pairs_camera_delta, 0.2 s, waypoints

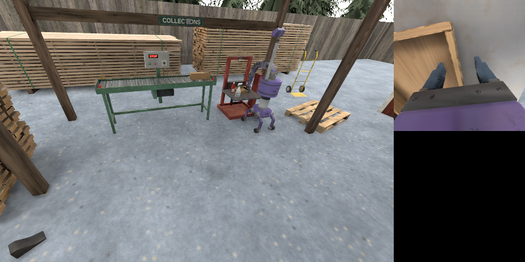R 1050 -837 3406, -5 82 57, 35 55 -76, 69. Base. Camera 1291, 6 -81 -58

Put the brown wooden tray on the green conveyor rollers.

position x=-8 y=+13 z=+7 rotation rx=+0.3 ry=-0.3 rz=+0.0 grip=-23 | base forward=+0 left=+0 turn_left=+0.0
